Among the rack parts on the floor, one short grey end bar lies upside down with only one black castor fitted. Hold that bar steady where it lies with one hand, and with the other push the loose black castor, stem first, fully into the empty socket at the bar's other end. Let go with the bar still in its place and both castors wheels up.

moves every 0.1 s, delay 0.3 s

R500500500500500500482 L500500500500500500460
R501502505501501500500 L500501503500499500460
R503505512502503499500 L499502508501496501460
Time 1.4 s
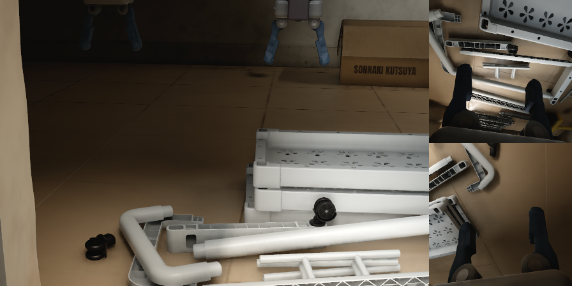C516 R458531502500600500401500513072e446418516 L534536492500600500599500487072e552423503

R506511526504506497500 L498504518502492502464
R510517541507510496500 L496507528503487504500
R513522555509513494500 L495509537503483505500
R515525564511514494500 L494511542504480506500
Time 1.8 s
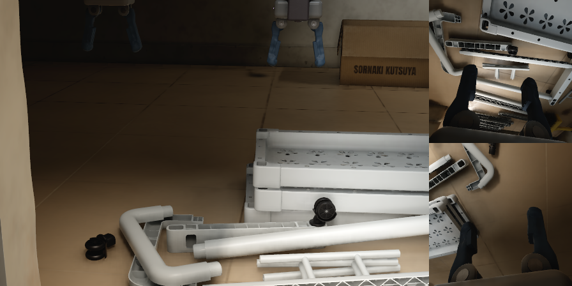C516 R459533505501600502401501516060e446419516 L533536494499600501600501491051e552424502

R516527567512515493500 L494511545504479506500
R517527568512516493500 L493512546505478507500
R517527568512516493500 L493511545505478507500
R517527569512516493500 L493511546505478507500
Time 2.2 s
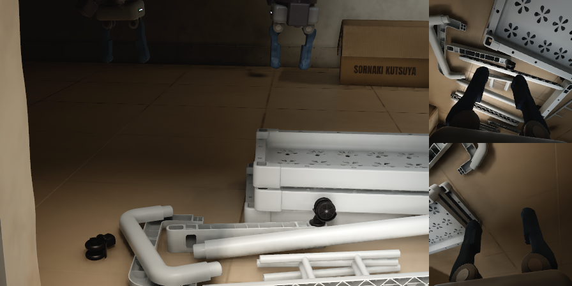C516 R463540524508599512405504530054e442427517 L532539507493600504599507511031e555427502

R517527569512516493500 L494511546505478506500
R517527569512516493500 L494512546505478506500
R517526569512516493500 L494512546504478506500
R516526569512516493500 L494511545504478507500
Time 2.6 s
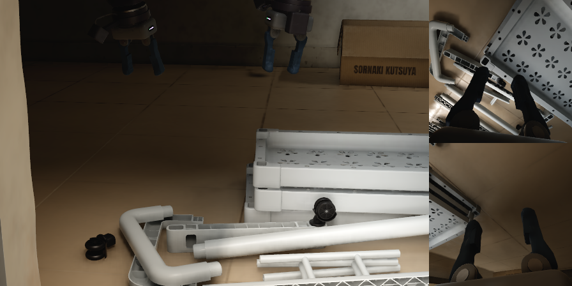C516 R468549545519596522412506547054e438441519 L529543521484599506593513535031e558434501

R516526568512517493500 L494511546504479507500
R516527568512517493500 L494511545505479507500
R516526567511516493500 L493511545505478506500
R516525565511515493500 L493511545505478506500
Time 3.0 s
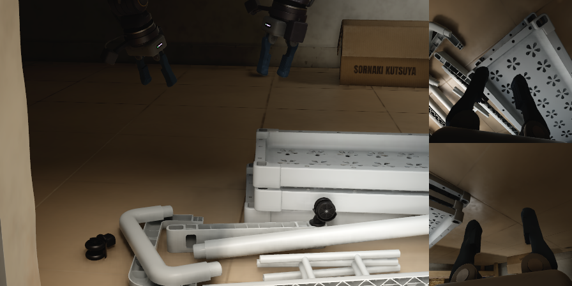C516 R473558567530590530422505563054e434457526 L527547536476597505581517557031e561444502

R514521556509513494500 L494511544504479506500
R510516543507510495500 L495511543504479506500
R507510527505507497500 L496509537503482505500
R503505514 L497507528503486504500
